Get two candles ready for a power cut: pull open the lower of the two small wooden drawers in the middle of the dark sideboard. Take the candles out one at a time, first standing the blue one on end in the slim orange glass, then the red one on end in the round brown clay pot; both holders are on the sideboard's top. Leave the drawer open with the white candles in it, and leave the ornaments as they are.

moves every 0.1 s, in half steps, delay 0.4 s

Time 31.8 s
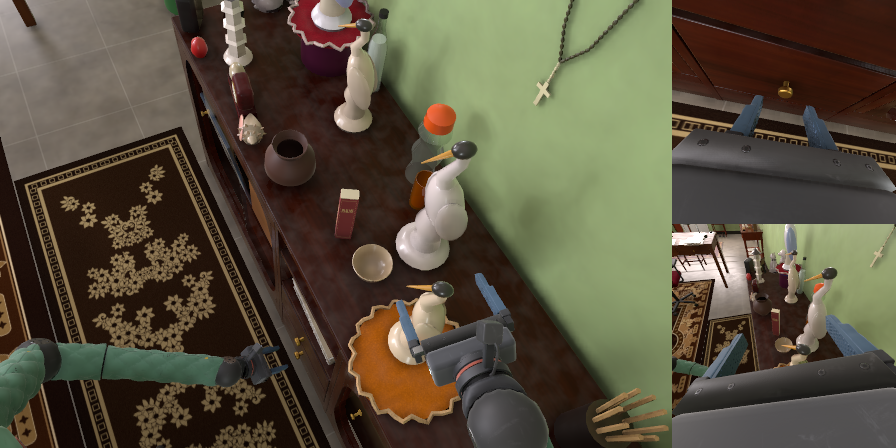C562 R549678319482537591593476528110e596738180 L486935360572560536545499411057e331856334

L512512507
L507508504502498499460
L504504501502498499460
L499502504500500500473
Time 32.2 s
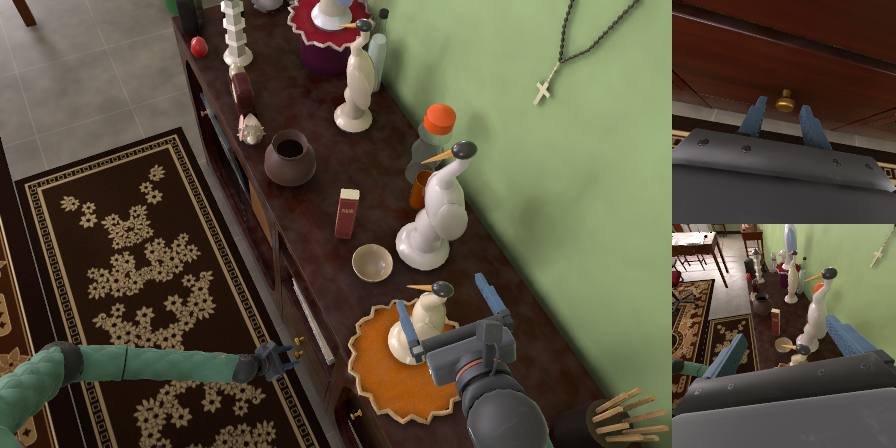C562 R549678319482537591593476528110e596738180 L495943365571560536545500411046e343858333

hold
hold
L497502503
L492502502
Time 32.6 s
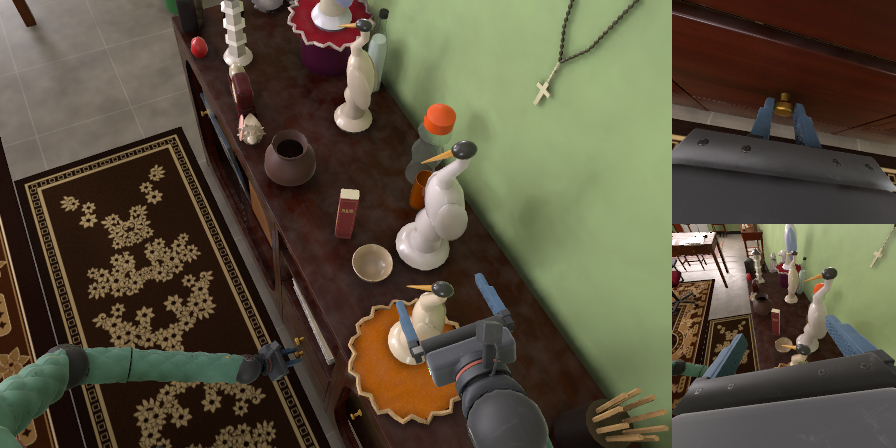C562 R549678318482537591593476528110e596738180 L498945365571560536546500411027e345859332

L484502496
L474502491
L462502486
L452502481
L442502476
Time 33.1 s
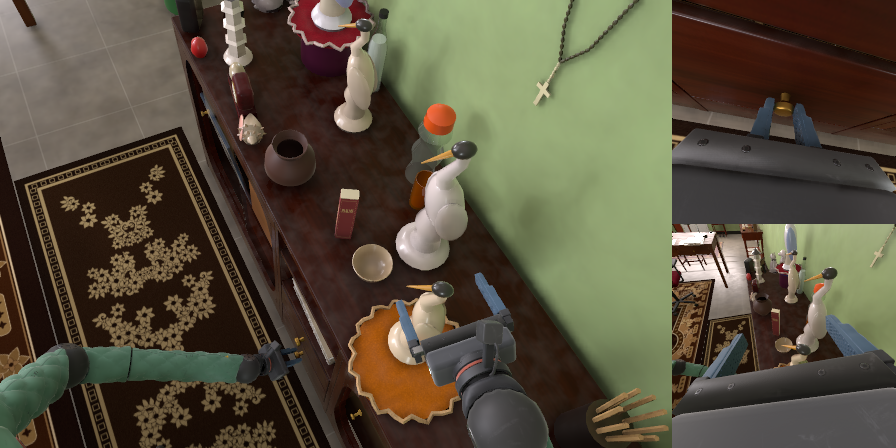C562 R549678319482537591593476528110e596738180 L497945365572560536545500411028e345859332

L435502472
L426504468
L423504467
L418504464
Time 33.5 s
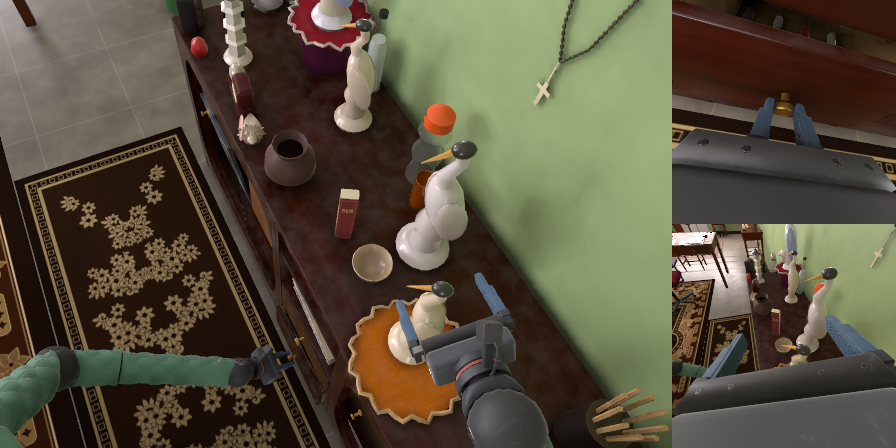C562 R549678319482537591593476528110e596738180 L490945361572560536545500411028e338860330

L417504462
L420504464
L417504462
L420504464
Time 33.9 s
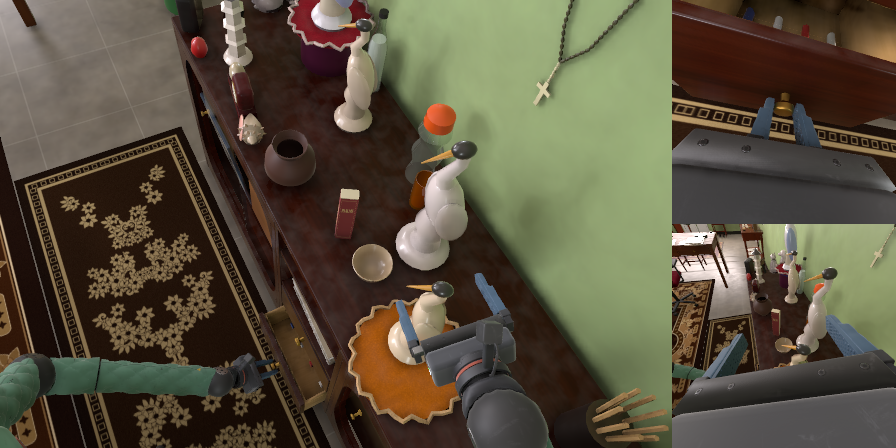C562 R549678319482537591593476528110e596738180 L476945354572559536545500411027e323860325

L420504464
L424504465
L430504469
L439504472499498502500
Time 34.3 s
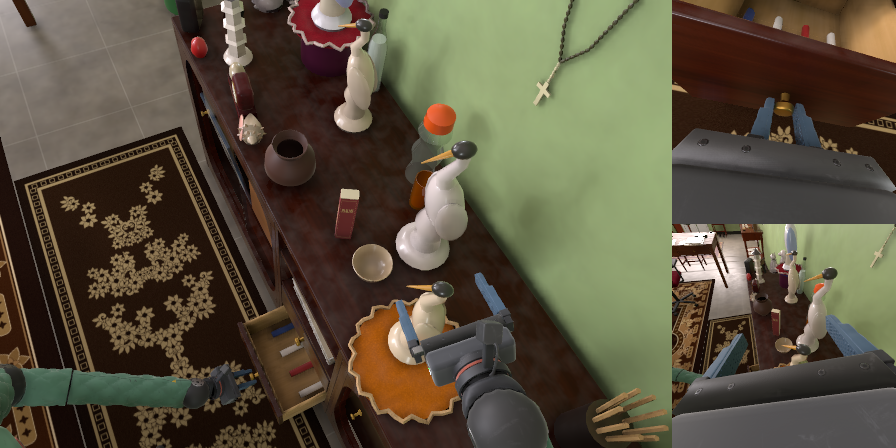C562 R549678319482537591593476528110e596738180 L459945345572559536545500411027e307858317

L444504475
L454504480
L464504486
L476504491
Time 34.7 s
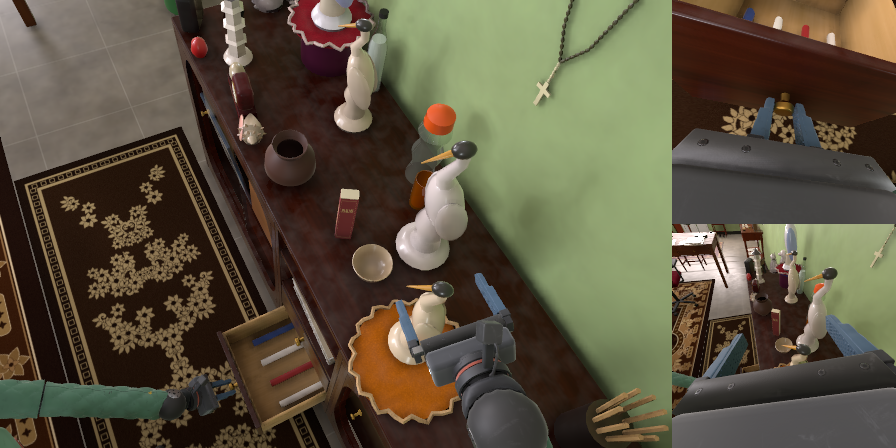C562 R549678319482537591593476528110e596738180 L443945337572559536545500411027e293855309

L482504495
L489504497
hold
hold
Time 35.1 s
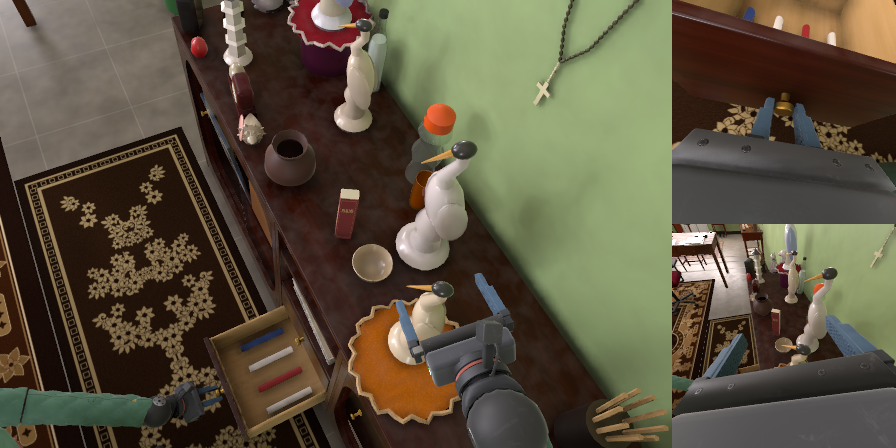C562 R549678319482537591593476528110e596738180 L434945333572560536545500411027e285853305

L500502500500500500500
hold
hold
hold
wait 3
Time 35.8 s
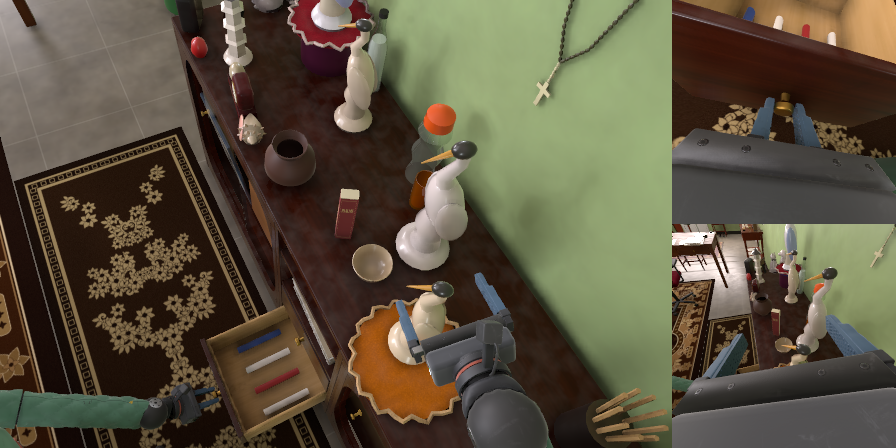C562 R549678319482537591593476528110e596738180 L432945332572560536545500411027e283852304

hold
L500502500500500500519
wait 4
L496498499
L491496499501500502500
L486486496
L486474494501498502500
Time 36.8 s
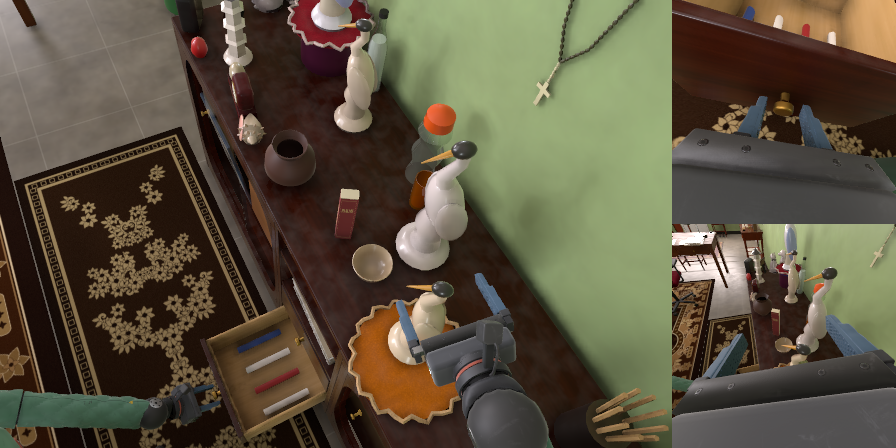C562 R549678319482537591593476528110e596738180 L432945332571560536545500411046e284852304

L486460496500498506500
L487444500499500509500
L495432510500498513500
L504426520501498518500
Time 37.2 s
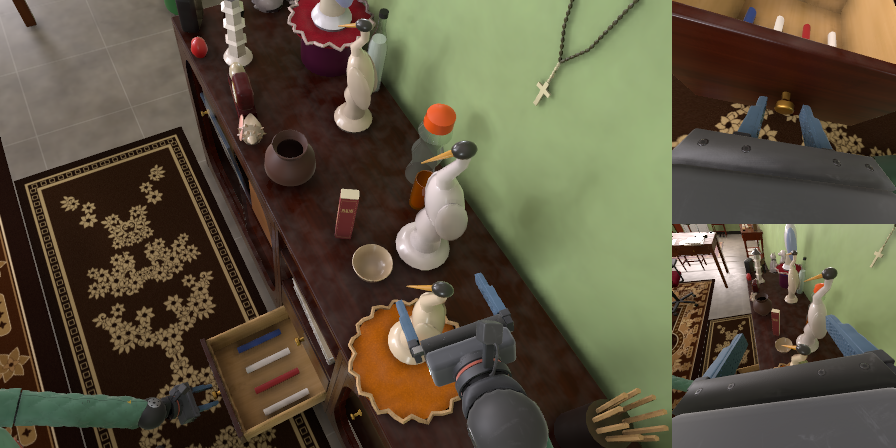C562 R549678319482537591593476528110e596738180 L431943331571560536545500411046e282851305

L519434534500498521500
L528448552499498523500
L538470564499498523500
L543490573499496523500e571498568
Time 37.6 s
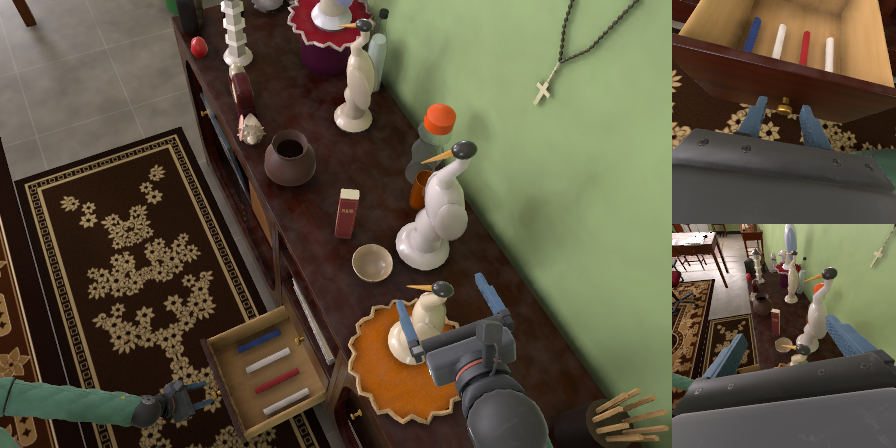C562 R549678319482537591593476528110e596738180 L428931332566565537547503412046e278844314

L548514575499498523500e581506559
L551530577499498523500
L547544571499498523500
L546552563499498523500
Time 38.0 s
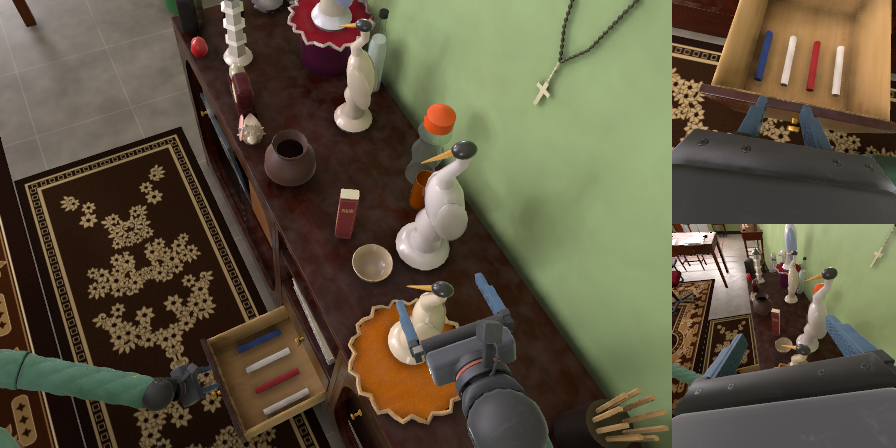C562 R549678319482537591593476528110e596738180 L434919342553575538547511412046e286839331

L543550552500498521500
L533542538499498517500
R495500497 L523532528499498511500
L515522516500498506500
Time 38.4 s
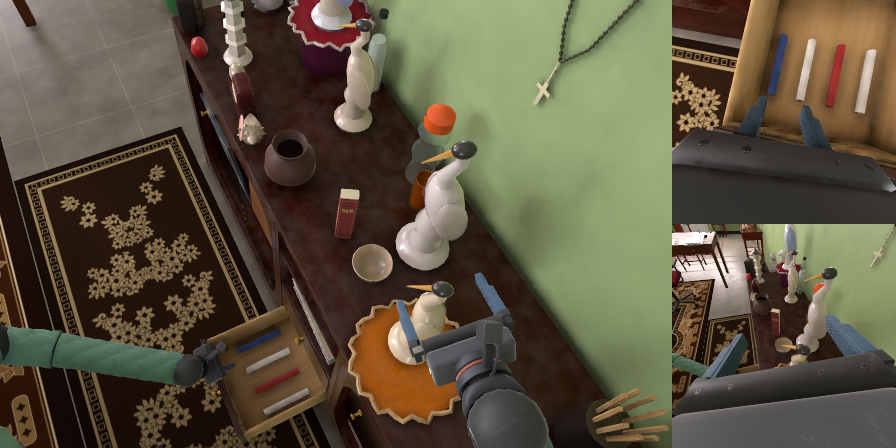C562 R549678319482537591593476528110e596738180 L444925358539584538546518413046e304841342

L509512508
L502504501501500502500
hold
hold
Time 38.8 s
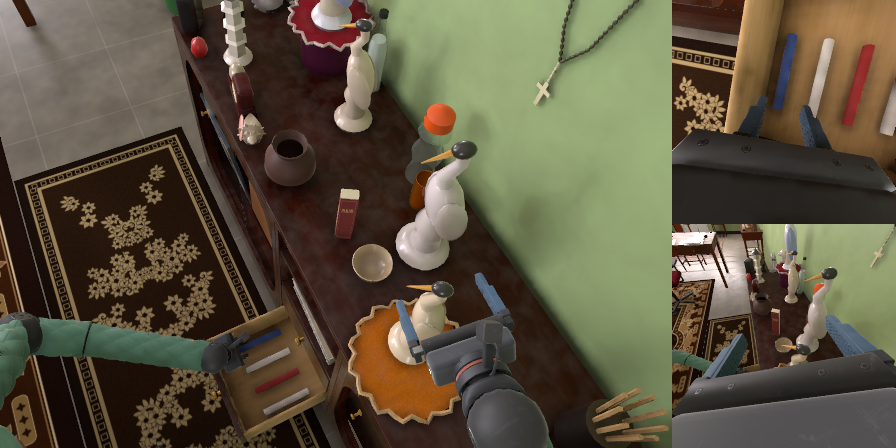C562 R549678319482537591593476528110e596738180 L452935368527588538544524414046e320843347

hold
hold
hold
hold
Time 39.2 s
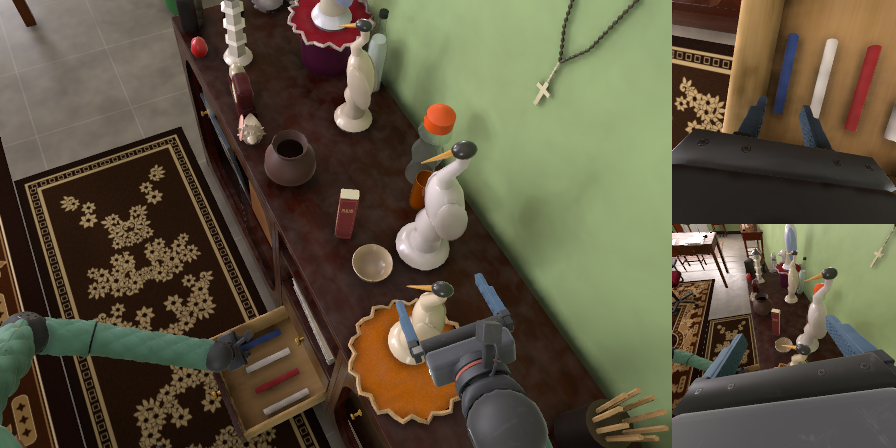C562 R549678319482537591593476528110e596738180 L453936369525589538544525414046e322843348

L498502499
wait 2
L501508502
L501516504
L500530506498500501500
L500542508
L500548508498502501500
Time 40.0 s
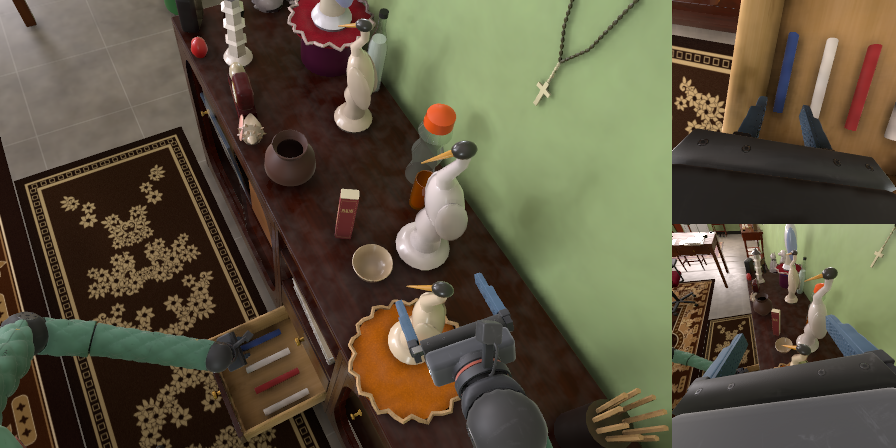C562 R549678319482537591593476528110e596738180 L453936369525589538544525414046e322844348

L499552509
L499546509498500501500
L498540507
L498532507
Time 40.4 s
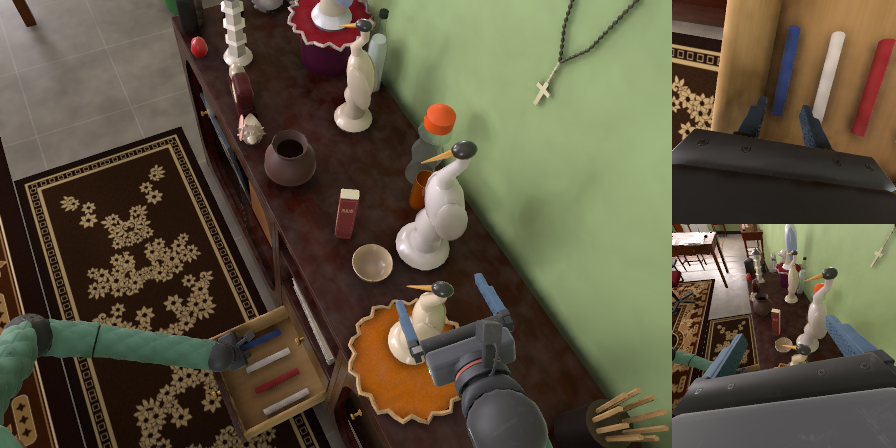C562 R549678319482537591593476528110e596738180 L453944370525589537544524413046e324845347

L499526502498500499494e508510491
L502522499495500497500
L503518497492500494488
L505512494488500493500
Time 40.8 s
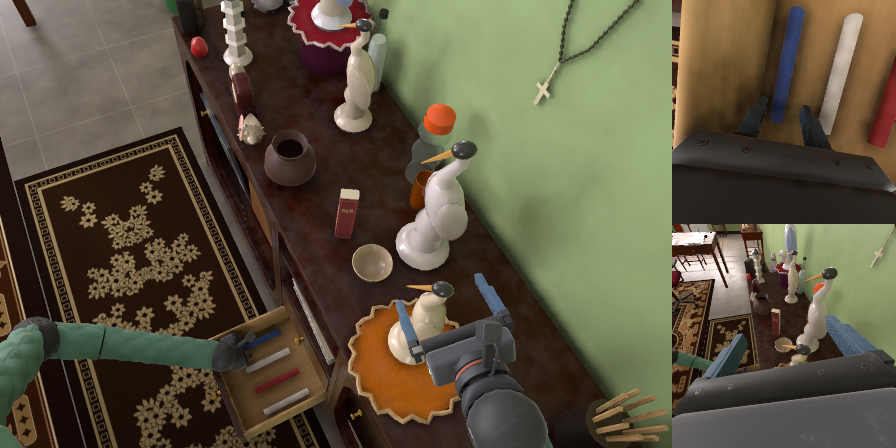C562 R549678319482537591593476528110e596738180 L453953372524590536543523413046e328847345

L504508493488500493495
L504504493490500495500
L504504493490500495500
L503504497493500496500
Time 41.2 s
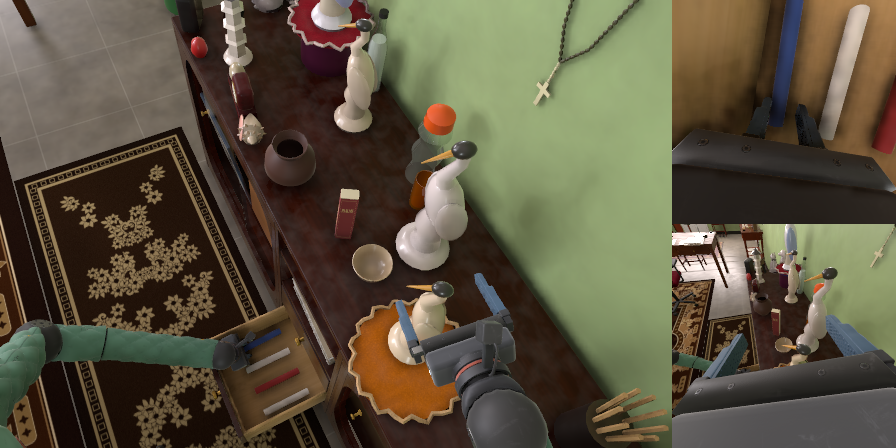C562 R549678319482537591593476528110e596738180 L453958372527591531544518412034e329848344

L501502498495500497500
L501502498
hold
hold
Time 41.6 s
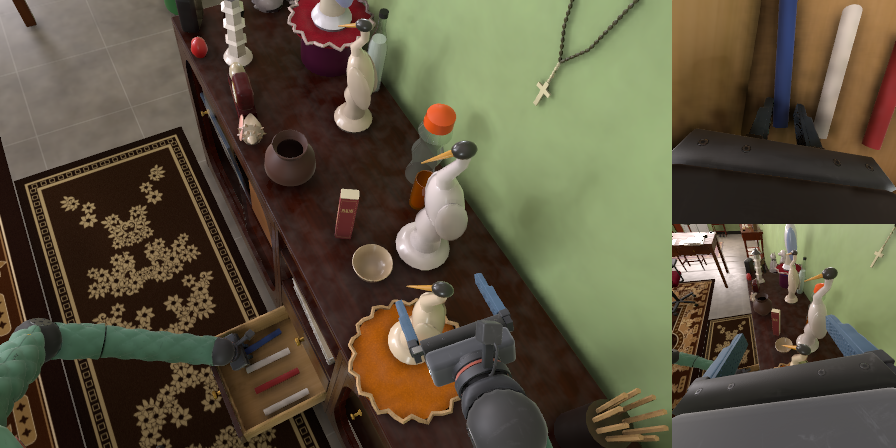C562 R549678319482537591593476528110e596738180 L454959371530592524545509411029e329848345

L500500500500500500471
hold
hold
hold
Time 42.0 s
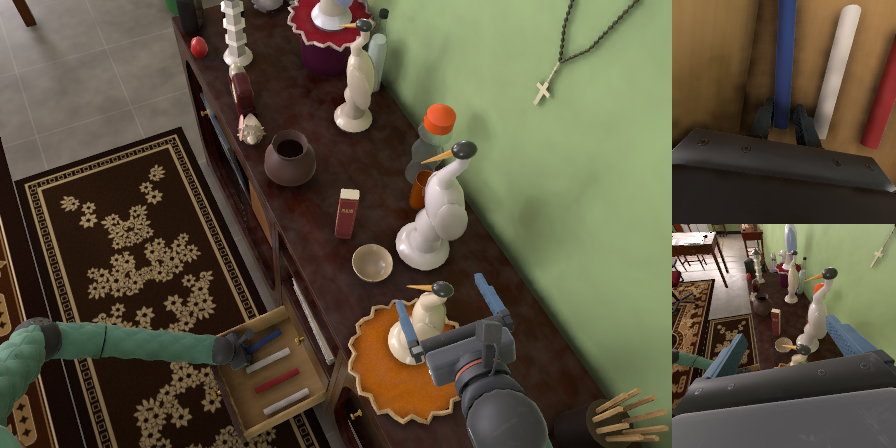C562 R549678319482537591593476528110e596738180 L455959370531592523545507411029e329847345

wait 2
L500496500
L501490498
L501482496
L503474495
L502460493
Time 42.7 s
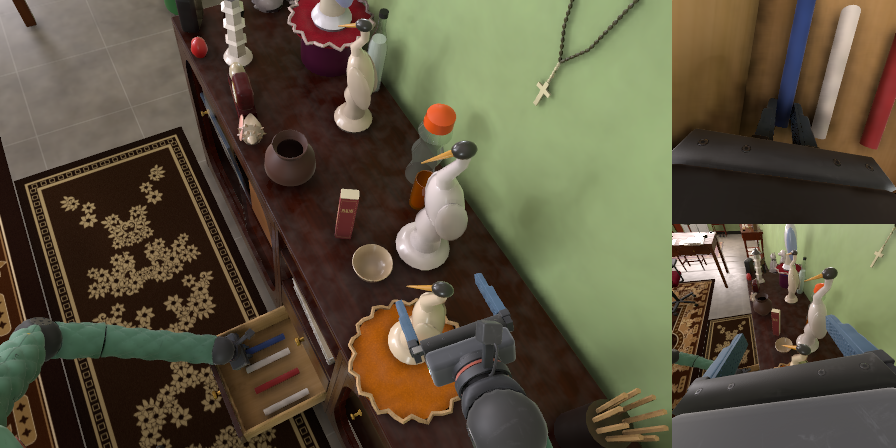C562 R549678319482537591593476528110e596738180 L455959370531592523545507411021e329847345

L500448492
L495434491
L493424490
L488416489498496499500e464476513
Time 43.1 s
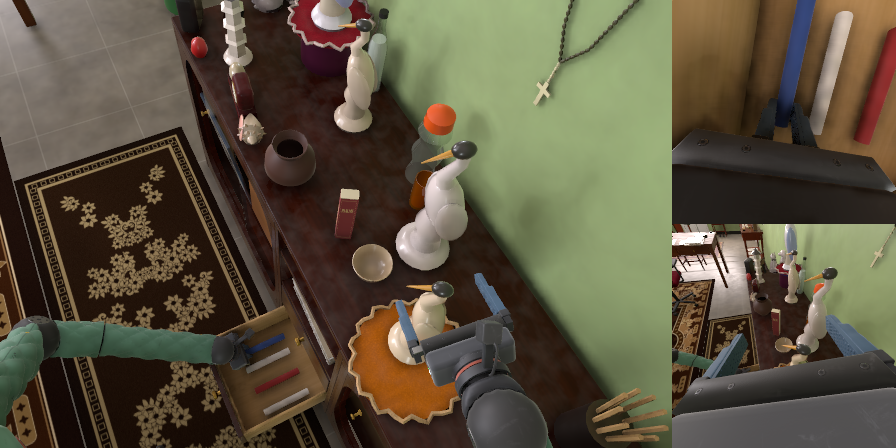C562 R549678319482537591593476528110e596738180 L455955369531592523545507411021e328846346

L483412491495494497500e459476510
L479402492494490495500
L477396492492486494500
L476396491489484493500
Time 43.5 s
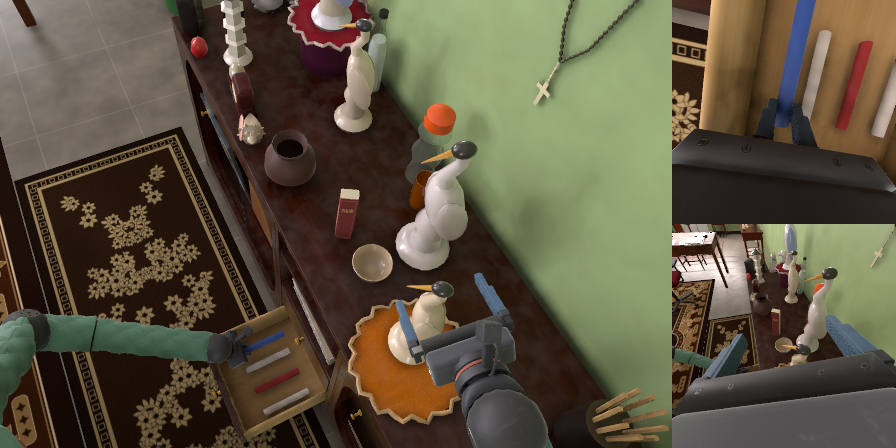C562 R549678319482537591593476528110e596738180 L454941367531592523545507411021e322842350

L477396492488480493500
L477396494486478494500
L480398498485478492500e466476504
L481398500485476492500
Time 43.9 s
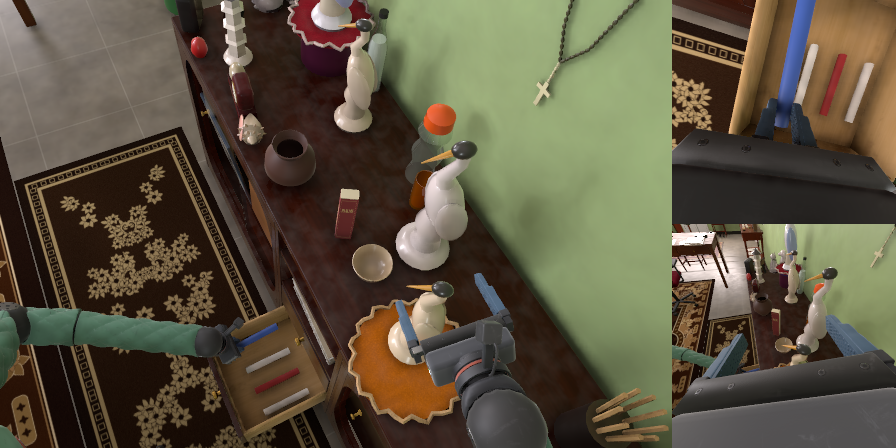C562 R549678319482537591593476528110e596738180 L450920365532592521552502414021e312836352

L483394499485474492500
L484394501485474492500
L488394502485476492500
L491396505484476495500
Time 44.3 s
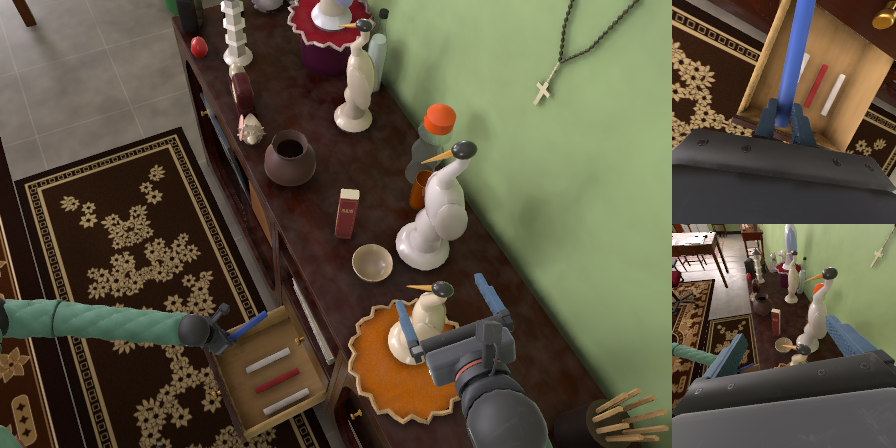C562 R549678319482537591593476528110e596738180 L445896364534593517564490424021e302829353

L494394506484476495500
L496394507484476495500e503480518
L498394507484474495500
L503394510484476495500
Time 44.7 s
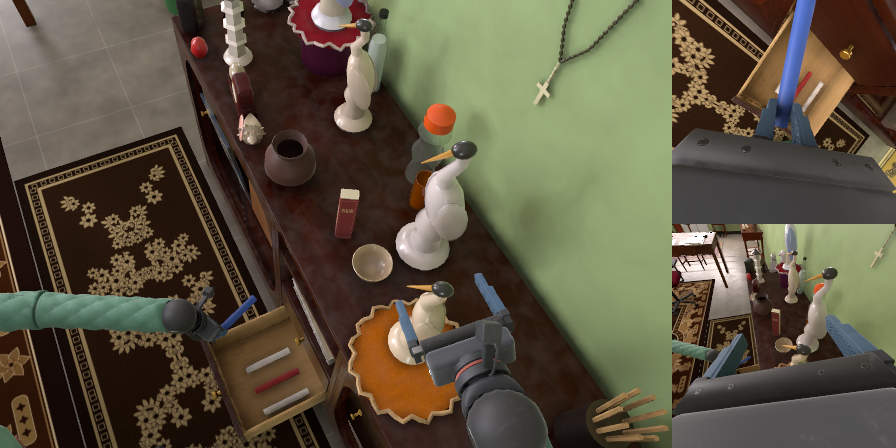C562 R549678319482537591593476528110e596738179 L442873364536592513577478440021e296824355

L506394513484476495500
L510394514484476495500
L513396515484476495500
L517398516484476495500
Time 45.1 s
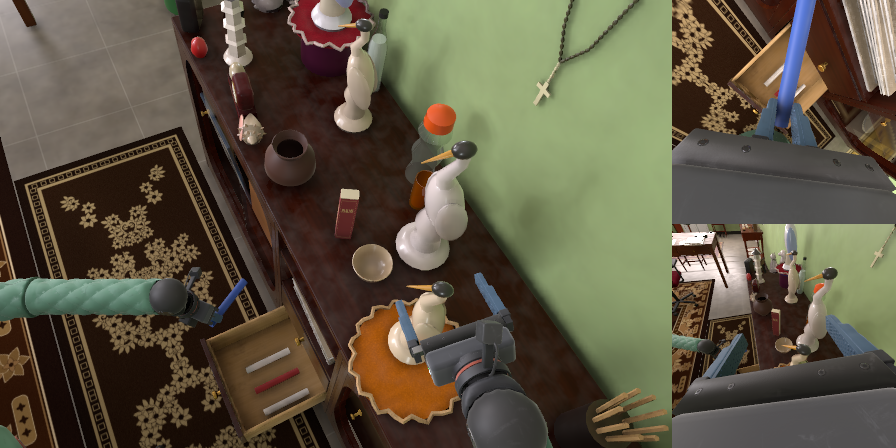C562 R549678319482537591593476528110e596738179 L441849366538592508586469459021e296819359

L520398519484476496500e549480537
L525396520482476497500
L527398521482476497500
L530402522482476497500
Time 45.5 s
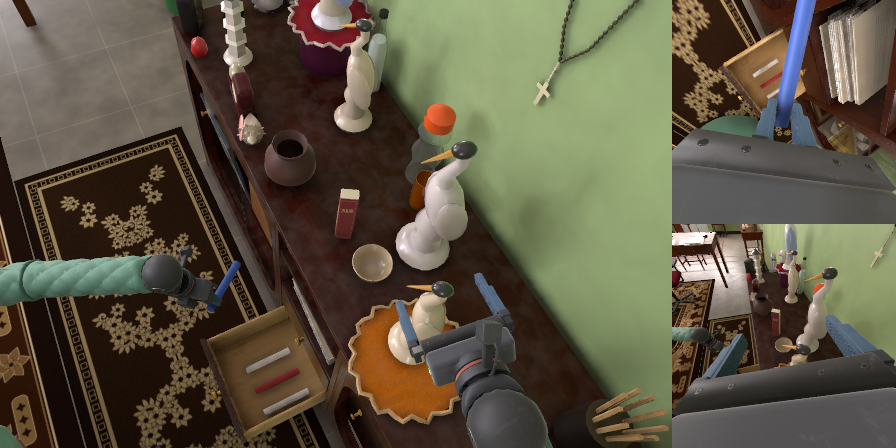C562 R549678319482537591593476528110e596738179 L443826369540591504590461479021e301813365

L532404524482476497500
L537406524484476496500
L542408527484476496500
L547408530482476497500
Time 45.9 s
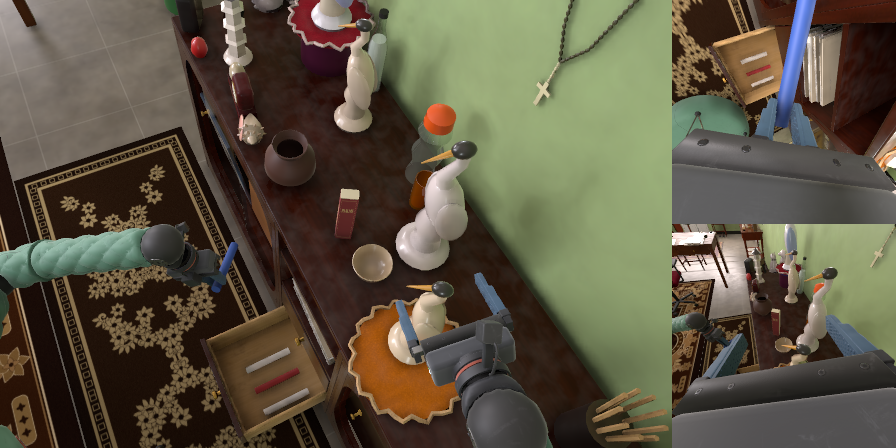C562 R549678319482537591593476528110e596738180 L449803373542591500591458502021e312807374

L549412529482478497500
L553414530482476497500e582460527
L556414533483476499500e582450527
L558420533483478499500e560420532
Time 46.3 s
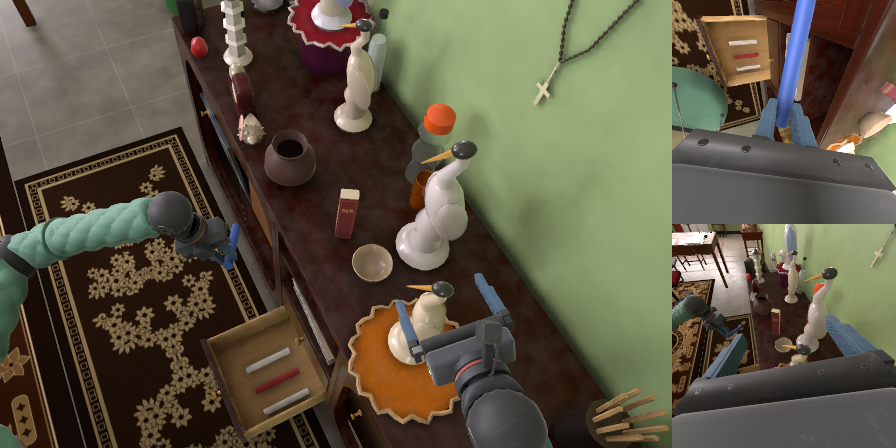C562 R549678319482537591593476528110e596738179 L457782379544589496587458524021e326799382

L560420534481476500500e555414529
L562424533481476500500
L567426534483476499500
L570430537483476499500
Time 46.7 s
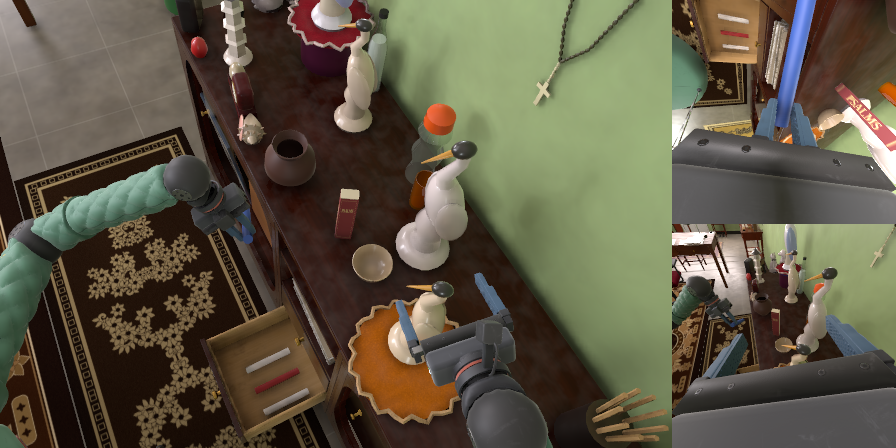C562 R549678319482537591593476528110e596738179 L469763386546588491581462545021e343789388

L570434537483478499500
L574436538481478500500
L576440537481476500500
L579442539482476501500
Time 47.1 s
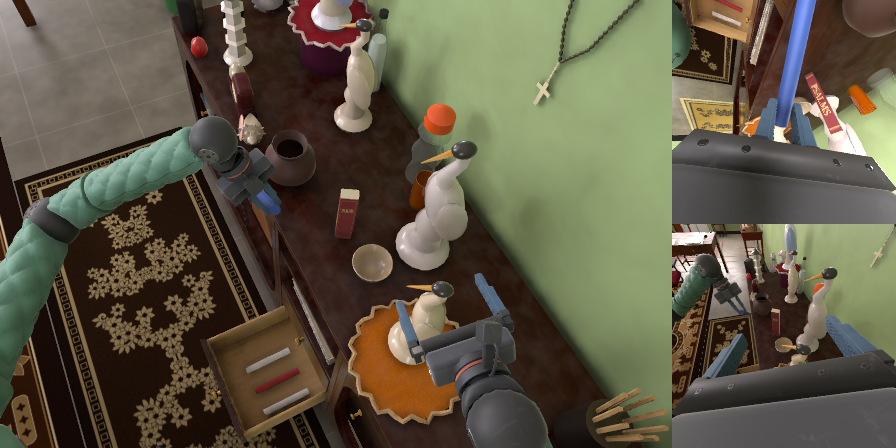C562 R549678319482537591593476528110e596738179 L484745394548587487571470564021e357773393

L579446539484478501500
L578450537484478501500
L571456533484480501500
L556466527487484500500
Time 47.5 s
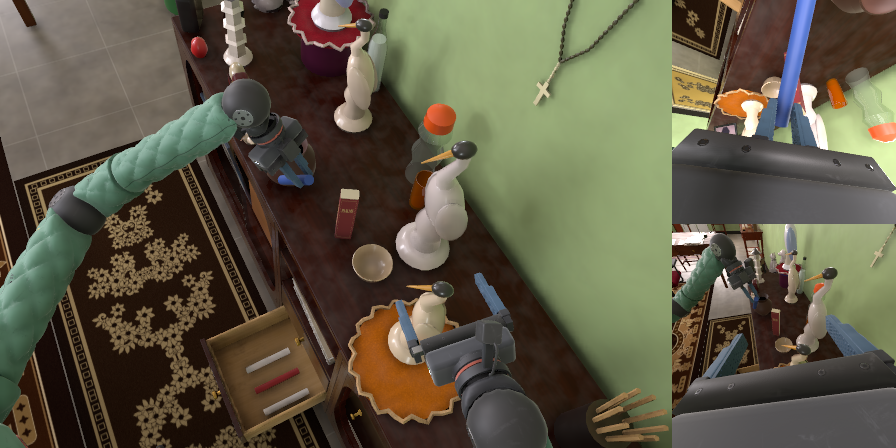C562 R549678319482537591593476528110e596738179 L501731403550585482559482579021e375761394

L542474523492486500500
L528484517494490500500
L515490508496494499500
L506496505
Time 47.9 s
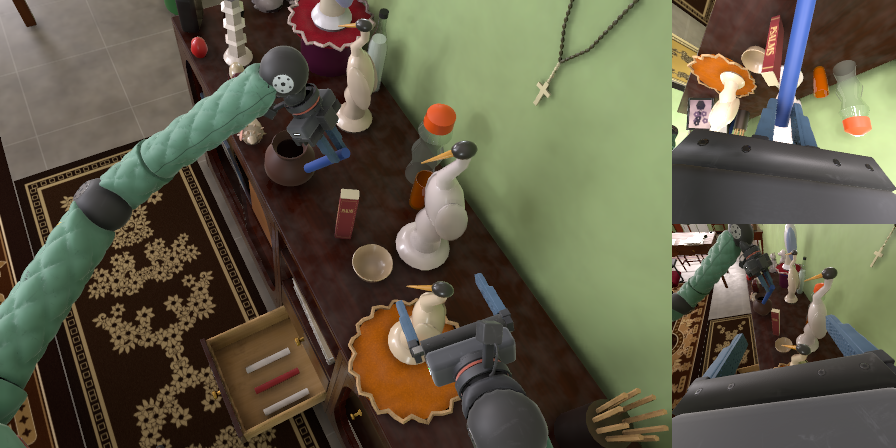C562 R549678319482537591593476528110e596738180 L518720411552583478546494589021e392749390

hold
hold
hold
hold
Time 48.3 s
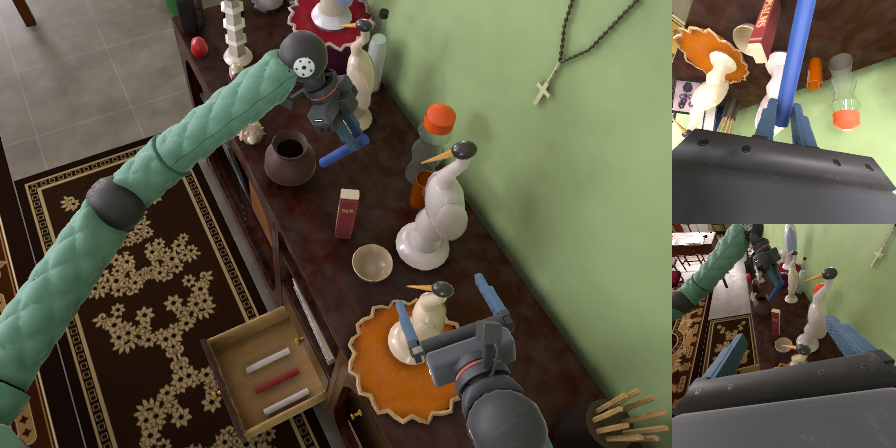C562 R549678319482537591593476528110e596738180 L526716415553582477539500592021e400743388

hold
L495498497
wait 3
L504498499499500498500
L513500502498498494500
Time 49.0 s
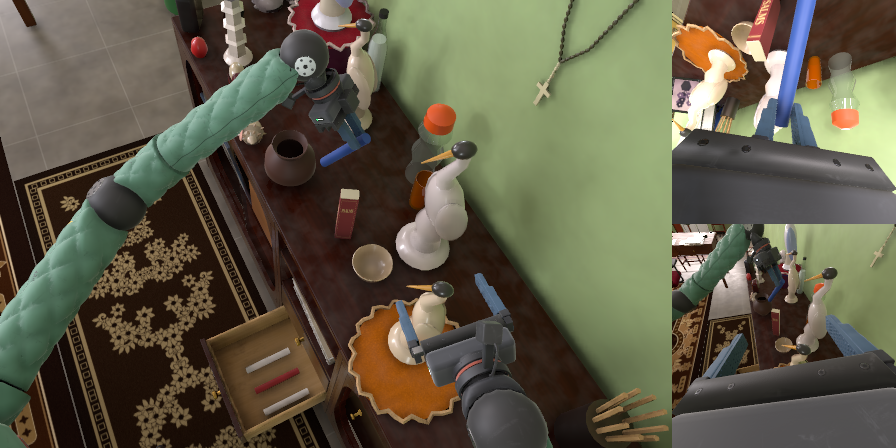C562 R549678319482537591593476528110e596738180 L526716415553582478539500592021e400743388

L528500504499494490500
L542500508497492484500
L557500510496490478500
L571502514494486475500
L582502517491484471500e545518478
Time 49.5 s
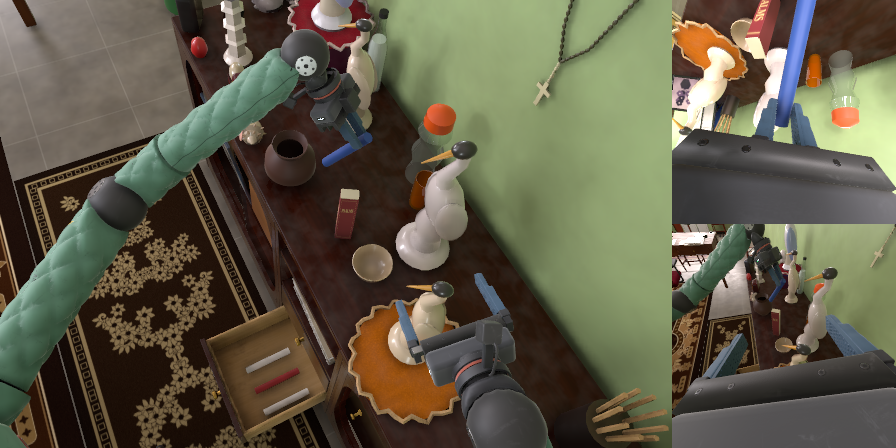C562 R549678319482537591593476528110e596738180 L527715415555581477538500592021e401743388

L587500517492484467500e547520477
L587500517492482467500
L583502519493482469500
L574508515493486471500
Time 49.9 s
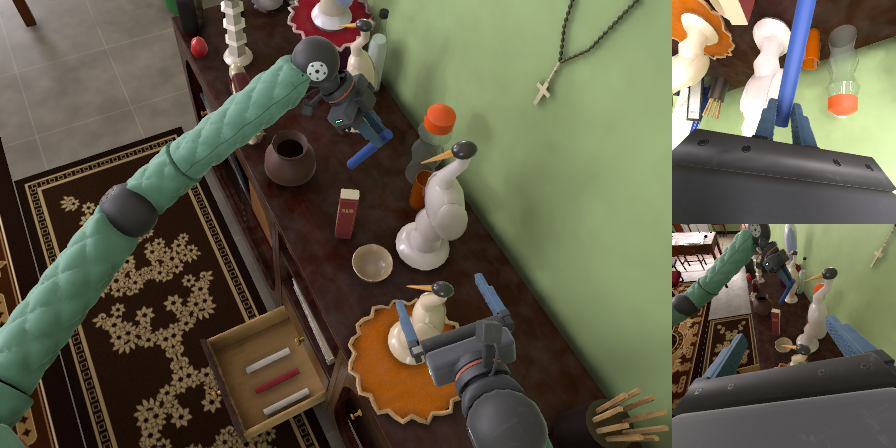C562 R549678319482537591593476528110e596738180 L540716418567571480531498595021e407746385

L560516513494488475500
L545528509496490480500
L531534505498492486500
L514544504
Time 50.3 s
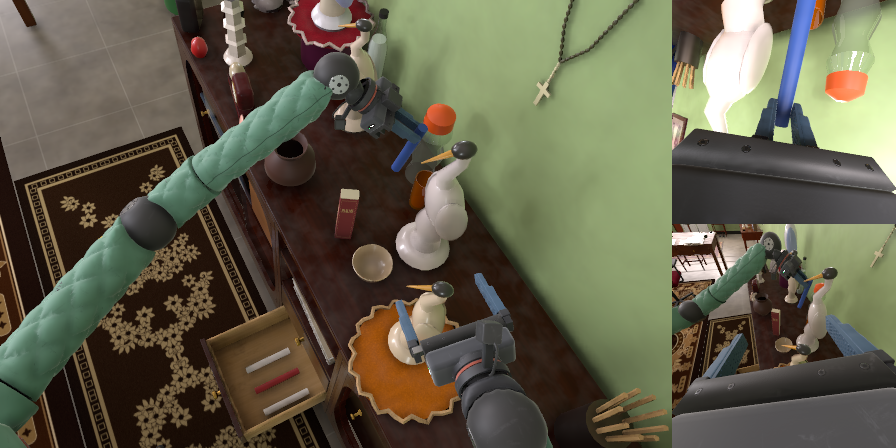C562 R549678319482537591593476528110e596738180 L560716422584552485519499598021e417751380

L504550501499498496500
L499556498
L498556499
L498556499e502528493
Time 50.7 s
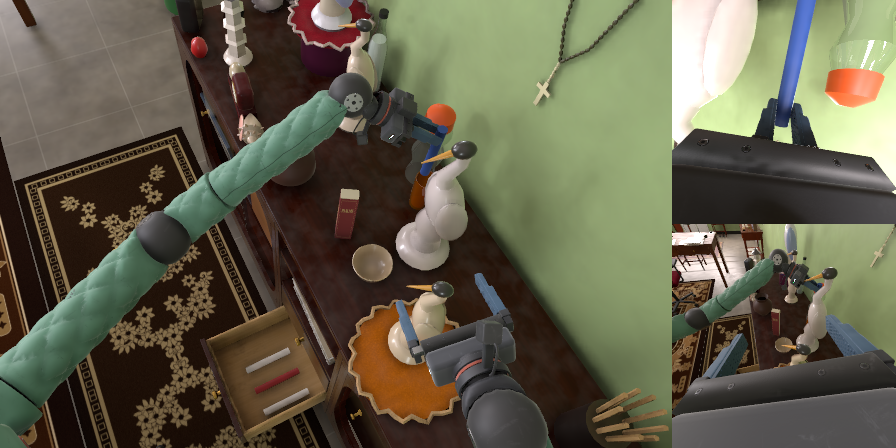C562 R549678319482537591593476528110e596738180 L571721425591539490511500599021e422759376

L498556499e498526494
L496554499
L496550499
L497540497
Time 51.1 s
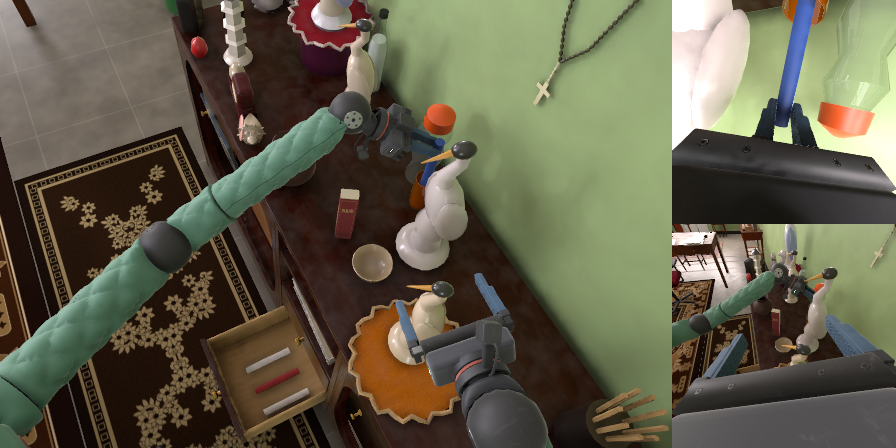C562 R549678319482537591593476528110e596738180 L572733425592538490511500599021e421768375

L497530497
L498520499
L498514499
hold
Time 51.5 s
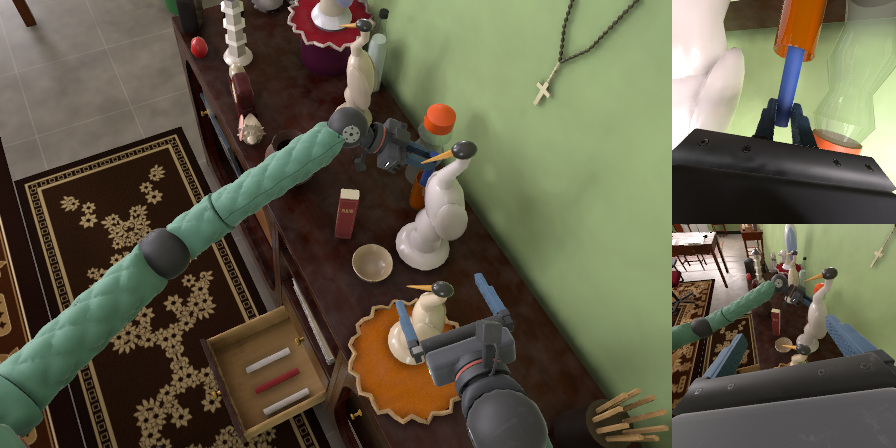C562 R549678319482537591593476528110e596738180 L572745425592538490511500599021e419776375

hold
hold
hold
L498500499
